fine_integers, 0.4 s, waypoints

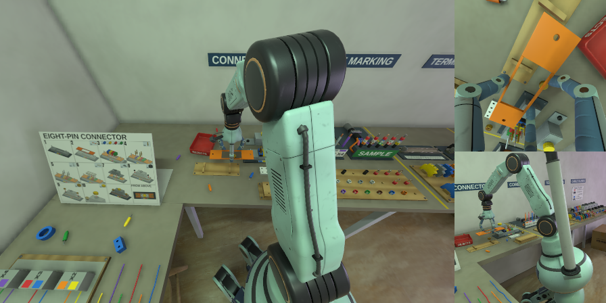R 386 -219 96, -1 -1 -100, 69 -72 0, 70, tips 0 -46 146, 36 21 147, -36 22 146. Base. Head -45 45. Camera 39 153 609, 50 -50 -71, -70 -71 0
38622,-21886,9565,29083,11751,-204,7029,0,-4634,14648,3557,2112,14678,-3571,2160,14646,0,0,0,-7789,7879

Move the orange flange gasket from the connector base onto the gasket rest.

41636,-15549,6897,29060,11894,-84,5481,0,-3927,14575,3308,1539,14617,-3353,1649,14597,-12,6,0,-7783,7880
